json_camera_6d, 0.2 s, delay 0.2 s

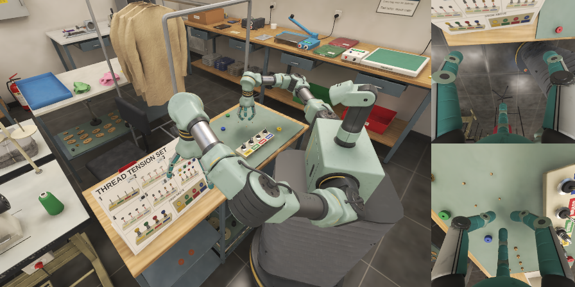R 183 -161 1340, 2 76 65, -4 65 -76, 32, tips 0 -24 147, 20 12 147, -21 12 146. L -69 88 723, 3 75 66, 33 -63 71, 142, tips 0 82 147, 71 -41 147, -71 -41 147. Base. Camera 1664, -3 -75 -66
{"right": {"position": [0.183, -0.161, 1.340], "rotation": [0.999, 0.009, -0.046, -0.041, 0.654, -0.755], "gripper": 0.032, "thumb": [0.000, -0.024, 0.147], "index": [0.020, 0.012, 0.147], "middle": [-0.021, 0.012, 0.146]}, "left": {"position": [-0.069, 0.088, 0.723], "rotation": [-0.944, -0.197, 0.264, 0.329, -0.628, 0.706], "gripper": 0.142, "thumb": [0.000, 0.082, 0.147], "index": [0.071, -0.041, 0.147], "middle": [-0.071, -0.041, 0.147]}, "base": [0.000, 0.000, 0.000]}

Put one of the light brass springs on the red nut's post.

{"right": {"position": [0.173, -0.225, 1.437], "rotation": [0.996, -0.073, 0.051, 0.087, 0.654, -0.752], "gripper": 0.032, "thumb": [0.000, -0.024, 0.147], "index": [0.020, 0.011, 0.146], "middle": [-0.021, 0.011, 0.146]}, "left": {"position": [-0.069, 0.088, 0.722], "rotation": [-0.944, -0.197, 0.264, 0.329, -0.628, 0.706], "gripper": 0.142, "thumb": [0.000, 0.082, 0.147], "index": [0.071, -0.041, 0.147], "middle": [-0.071, -0.041, 0.147]}, "base": [0.000, 0.000, 0.000]}
